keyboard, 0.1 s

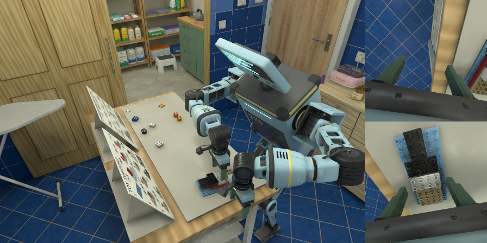R 120 833 783, 2 100 0, -32 1 95, 76. L 170 819 590, -1 100 0, -32 0 95, 79. Base. Camera 1764, -3 58 82, 100 5 0

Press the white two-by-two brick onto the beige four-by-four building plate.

R> a8 r2 w8 e2
